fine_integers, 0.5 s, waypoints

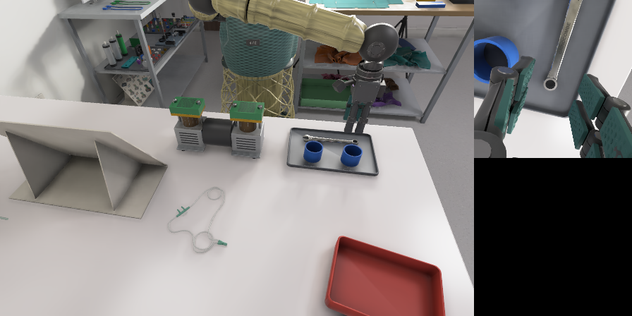R 714 353 93, 1 0 -100, -100 9 -1, 48. Base. Camera 1397 125 603, -69 -14 -71, -14 99 -5
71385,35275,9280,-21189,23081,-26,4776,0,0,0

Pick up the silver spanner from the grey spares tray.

70835,31330,2712,-21290,22989,-22,2787,20,0,5
